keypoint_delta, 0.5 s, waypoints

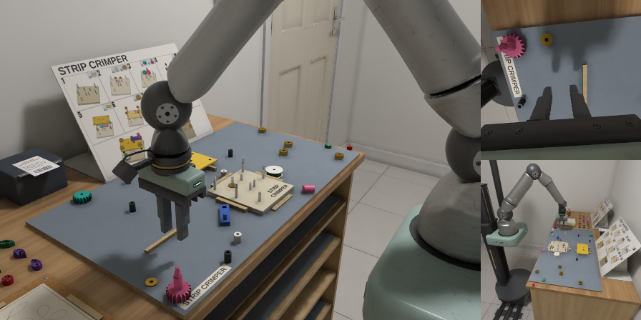R -110 418 604, 0 100 0, -82 0 57, 27. Base. Camera 486, 1 43 90, 100 -1 0

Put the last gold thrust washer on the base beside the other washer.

R469518428502500500502500500 B500500500
